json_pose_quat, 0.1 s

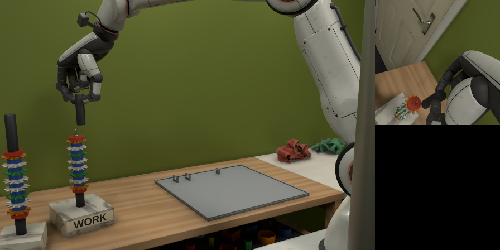R 618 424 320, -1 1 -100, 83 56 0, 7, tips 24 45 154, 26 83 157, 9 64 89, -14 60 80, -31 59 73. Base. Camera -384 588 448, 89 -42 -19, -43 -90 -1
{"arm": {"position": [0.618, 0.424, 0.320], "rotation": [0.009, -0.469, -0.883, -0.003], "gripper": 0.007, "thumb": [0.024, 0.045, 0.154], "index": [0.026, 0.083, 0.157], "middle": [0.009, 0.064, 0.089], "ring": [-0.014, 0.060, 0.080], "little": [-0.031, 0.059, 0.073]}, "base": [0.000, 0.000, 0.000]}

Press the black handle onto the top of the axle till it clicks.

{"arm": {"position": [0.617, 0.426, 0.320], "rotation": [0.010, -0.469, -0.883, -0.005], "gripper": 0.000, "thumb": [0.025, 0.053, 0.151], "index": [0.027, 0.073, 0.152], "ring": [-0.015, 0.060, 0.080], "little": [-0.030, 0.059, 0.072]}}
